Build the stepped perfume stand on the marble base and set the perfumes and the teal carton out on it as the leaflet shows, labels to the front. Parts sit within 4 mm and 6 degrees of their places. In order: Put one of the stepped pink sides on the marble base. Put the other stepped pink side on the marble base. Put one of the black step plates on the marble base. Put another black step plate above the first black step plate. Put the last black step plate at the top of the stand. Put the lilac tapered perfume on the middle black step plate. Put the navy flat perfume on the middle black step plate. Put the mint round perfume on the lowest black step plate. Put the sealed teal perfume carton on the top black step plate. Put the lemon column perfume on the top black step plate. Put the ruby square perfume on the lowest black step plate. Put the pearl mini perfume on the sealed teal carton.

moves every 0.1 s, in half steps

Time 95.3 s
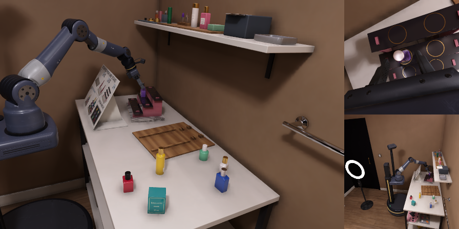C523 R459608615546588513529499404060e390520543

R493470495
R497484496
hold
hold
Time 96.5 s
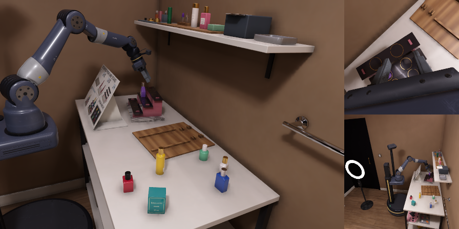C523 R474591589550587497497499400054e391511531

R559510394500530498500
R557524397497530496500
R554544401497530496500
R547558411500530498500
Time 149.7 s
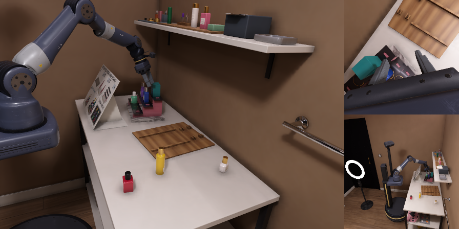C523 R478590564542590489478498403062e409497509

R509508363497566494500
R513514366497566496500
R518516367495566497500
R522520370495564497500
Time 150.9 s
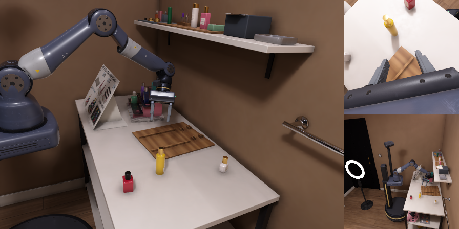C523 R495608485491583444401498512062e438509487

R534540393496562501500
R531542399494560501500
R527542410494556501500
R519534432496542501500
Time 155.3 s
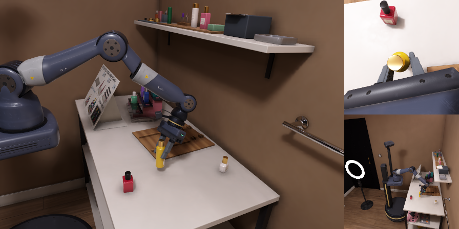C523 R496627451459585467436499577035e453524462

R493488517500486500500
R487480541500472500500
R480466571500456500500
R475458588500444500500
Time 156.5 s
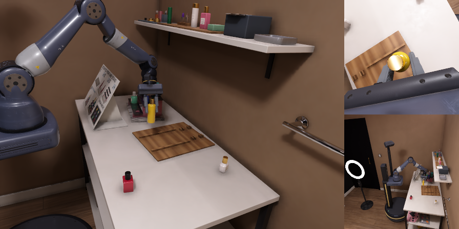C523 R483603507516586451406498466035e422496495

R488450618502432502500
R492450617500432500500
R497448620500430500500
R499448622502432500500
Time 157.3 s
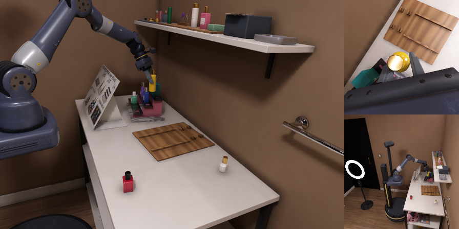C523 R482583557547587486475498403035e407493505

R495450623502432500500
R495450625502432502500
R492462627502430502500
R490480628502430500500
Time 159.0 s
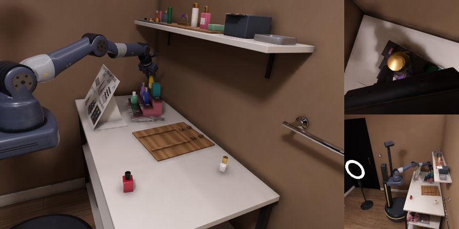C523 R475600622522588541588500452035e416533526

R499500496
R504502497
R506506497500498500500
R506508497
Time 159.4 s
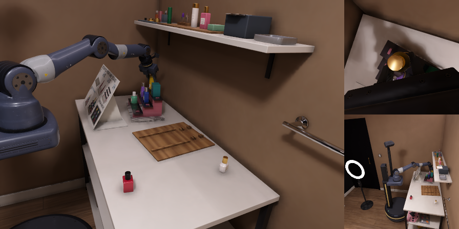C523 R475601622522588541588500453035e416535527

R503506495
R503506495
R502506498
R500508498
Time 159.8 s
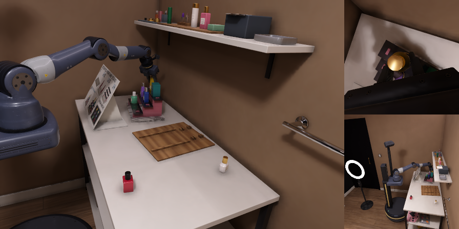C523 R476603622522588542588500452035e417537527

R500506498
R499504496
R499496496
hold
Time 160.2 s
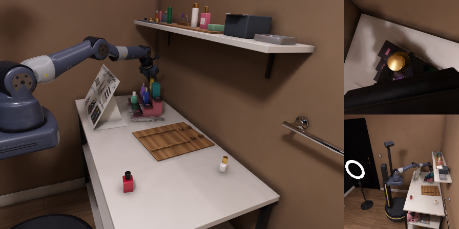C523 R476603622522588542588500453035e417537527

hold
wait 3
R500498498502500500521
hold
hold
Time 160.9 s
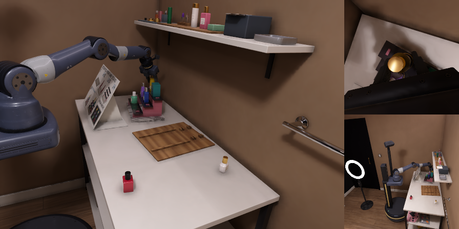C523 R476603622522588542588501452051e417536527

hold
hold
hold
R497492492
R494480487
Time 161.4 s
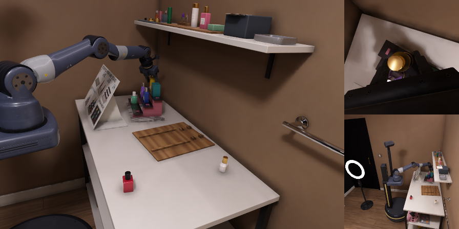C523 R476603621522588542588501452056e417535526

R490460479
R485444470
R484440468
R487450474
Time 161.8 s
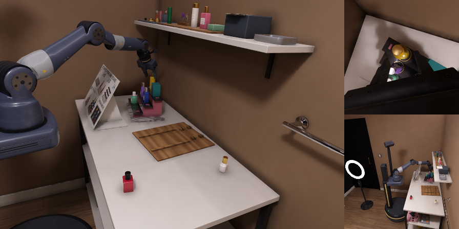C523 R473592616522588542588501452056e414520522

R491470483
R494486491
hold
R500496498
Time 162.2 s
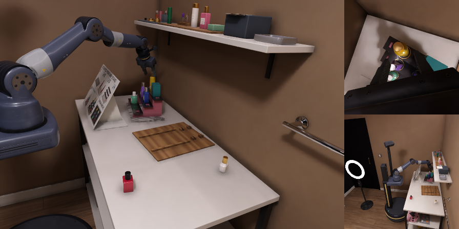C523 R472589615522588542588501453056e413516520

hold
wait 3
R501498496
hold
hold
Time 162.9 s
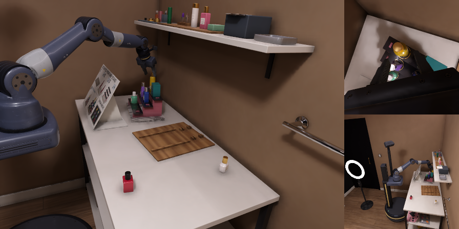C523 R472589615522588542588501453056e413516520

hold
R501500482497502496514
R503504461495506495500
R504508430490512490500
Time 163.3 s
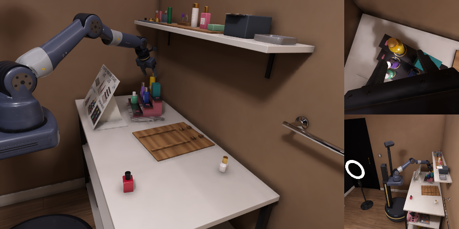C523 R473590609526588539586497450070e413513519

R505514402483516487500
R504516384478520488500
R506518373474522490500
R506518369472522493500
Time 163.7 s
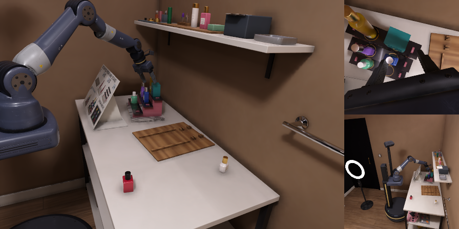C523 R474594584538590520578480440070e409500512

R505520365473522495500
R503520365473522499500
R501520368474520504500
R501520368475520508500
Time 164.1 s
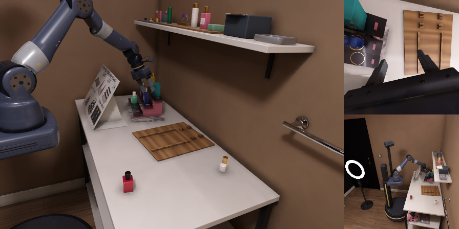C523 R475598556539592497569468434070e409493504

R499520368475522510500
R497520368478522514500
R496518371482520515500
R498520370485520517500
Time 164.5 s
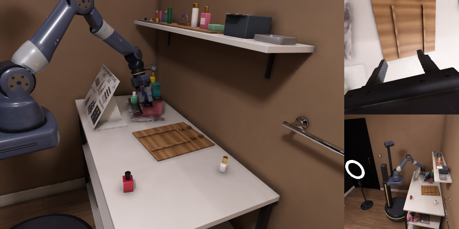C523 R475602528528593478561465429070e412490497

R497520375487520519500
R495520375491518520500
R495518375493518519500
R497518377498518521500
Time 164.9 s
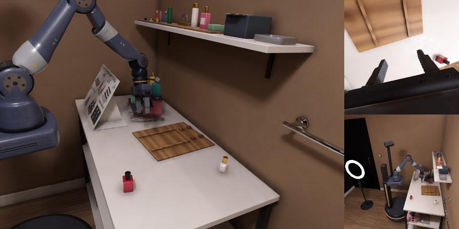C523 R474606502511595470556469423070e418488488

R495520379499518520500
R495520379503518518500
R496522381505518515500
R498522383507518515500
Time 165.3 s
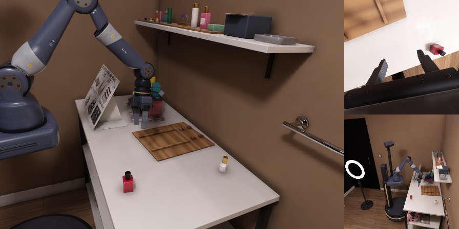C523 R473611476494596473549479415070e424488475

R498524381511518514500
R498526385512516510500
R497530387512516508500
R497532387511516506500
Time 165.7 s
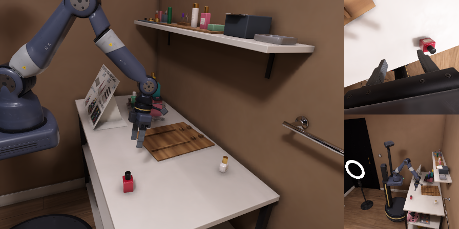C523 R473617451483597483538491408070e431491459

R501532388513516504500
R500534394513516502500
R500534407510514498500
R500526429506510499500
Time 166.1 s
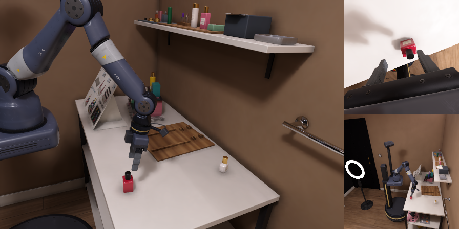C523 R473625430480598495528500404070e436496443

R500516455504506499500
R500508478502504498500
hold
hold
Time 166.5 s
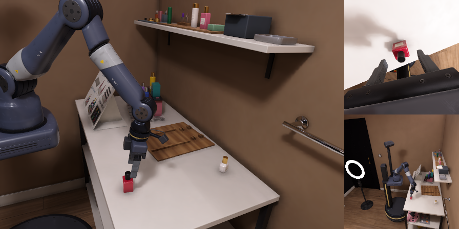C523 R473626426481598496526501403070e437498438

hold
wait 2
R498500502
R499500504
R498500502
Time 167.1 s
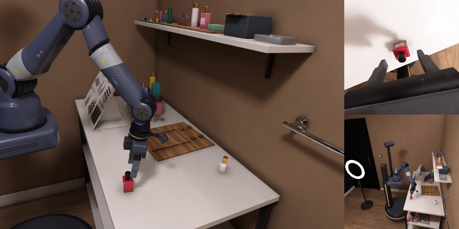C523 R473626426481598496526501403070e437498438

hold
hold
R494516499500498500500
R489534498
R487544498500498500500
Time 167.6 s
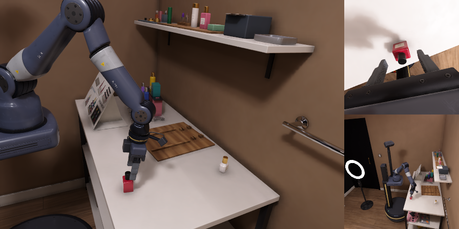C523 R472630426481598496527501404070e438500438

R487546498
R489544498
R489542498
R492538499
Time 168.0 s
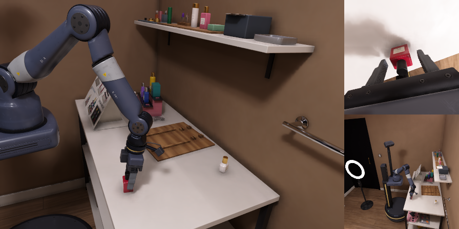C523 R470639426481598496527501404070e442506436

R494530499
R496516499
R498504500
hold
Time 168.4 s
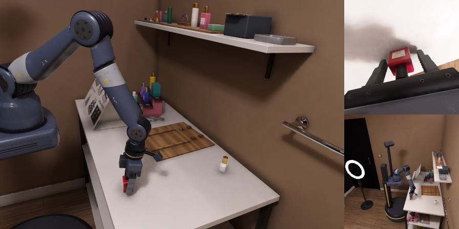C523 R469644426481598496527501404070e444509436

hold
R500500500500500500460
R500500500500500500460
R498498500500500500460
R498498500500500500460
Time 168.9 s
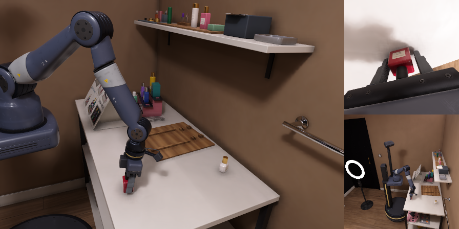C523 R469645426481598496527501404056e444509436

R498498500500500500460
R498500500500500500460
R498496500500500500490
R498480500500500500490
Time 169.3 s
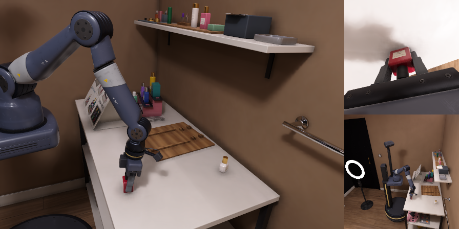C523 R469644426481598496527501404044e444509436

R500464498500500500490
R500458498
R498462500
R498474500
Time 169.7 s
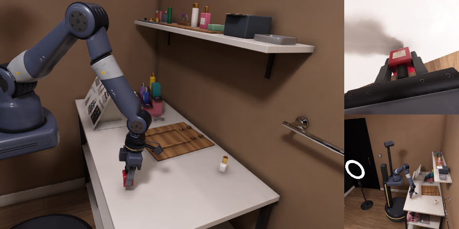C523 R469637426481598496527501404044e441503436

hold
hold
hold
R503486516500488500500
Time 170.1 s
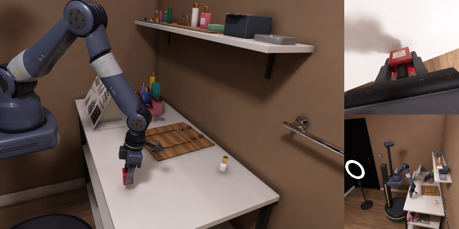C523 R469635426481598496528501404044e440502437

R506468535500476500500
R510448557500462500500
R515436575500450500500
R517430586500442500500
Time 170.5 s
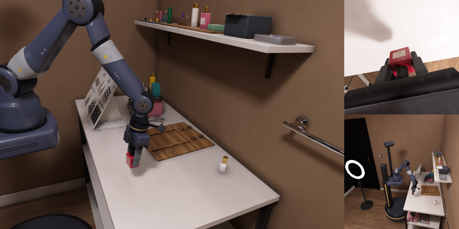C523 R472624439483598490557501418044e436496446

R516426593500438500500
R513430597502438500500
R511436600502438500500
R508442604500438500500
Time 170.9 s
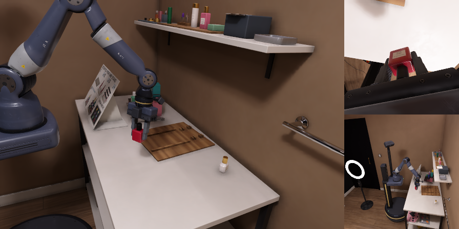C523 R475609460490598484588502453044e427487460

R505448609500436500500
R501458611502438502500
R497466614502438502500
R492474617502438500500
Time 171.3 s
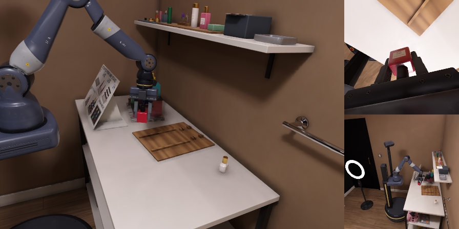C523 R475601485497598481600503499044e420484471

R488482620502438500500
R484490618500438500500
R482496617500438500500
R482498619502438500500
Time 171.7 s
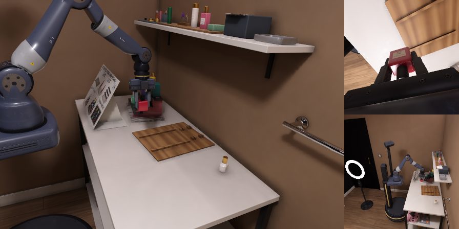C523 R472600511505598482589503545044e416485483

R480500619502438500500
R478504618502438500500
R478506620502436500500
R476510620502436502500
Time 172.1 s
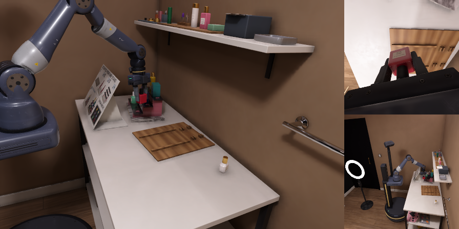C523 R468601534511598487564503577044e413489495

R474516618502438500500
R472524617502438500500
R471530611502438500500
R466540609502436500500
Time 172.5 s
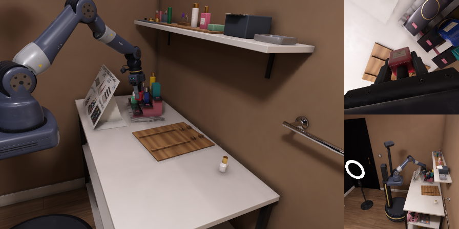C523 R461607562516599495515503599044e411498508

R465546603502438500500
R466552595502442502500
R472552582502448502500
R479548565502466500500
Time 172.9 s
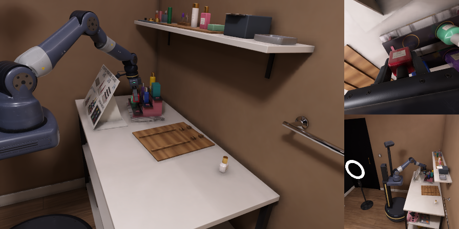C523 R454619582515599501474503597044e409510520

R487542545502484500500
R496536525502494500500
R500530514
R503518504
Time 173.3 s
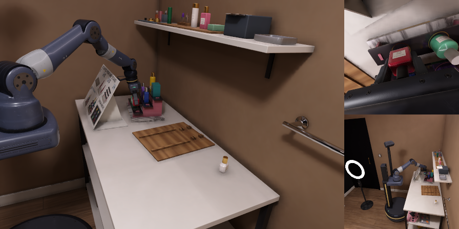C523 R453626588515599503470502595044e409519525

R502504500
hold
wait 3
R499496494
R501496494
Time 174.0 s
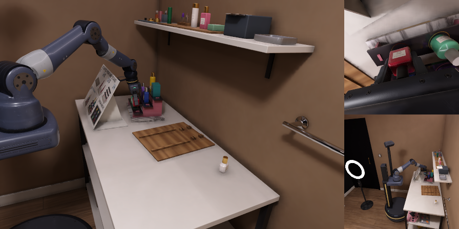C523 R453627588515599503470502595044e409520525

hold
hold
hold
R500500498
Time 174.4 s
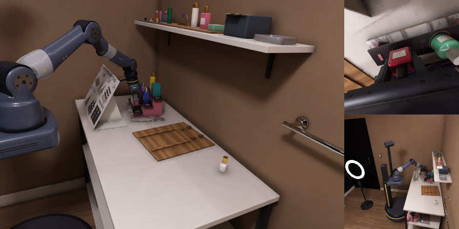C523 R453627588515599503470502595044e410520525

R502504498
R504506499500502500500
R504506499
R504508499
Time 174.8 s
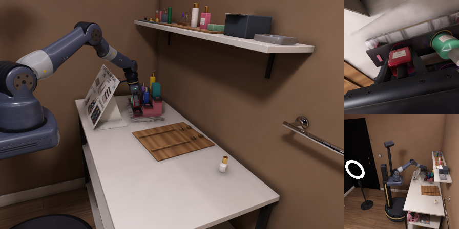C523 R454629588515599502471502596044e410522525

R502508498
R500508498
R498508498
R500504498
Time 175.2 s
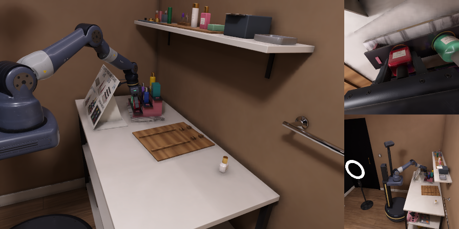C523 R454632588515599502471502596044e411523526

hold
hold
hold
R500498498500500500520
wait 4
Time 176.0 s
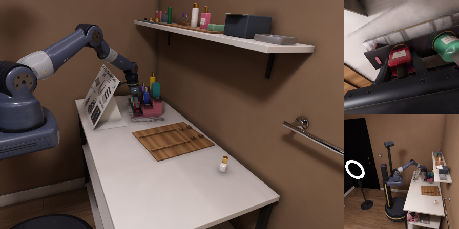C523 R454632588515599502471502596044e411524526

hold
hold
hold
R497488496
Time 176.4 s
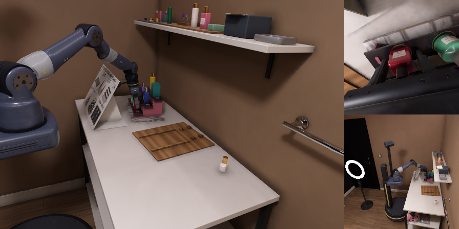C523 R454632588515599502471502596064e411524526

R495472497
R493452495
R489438494
R489436494
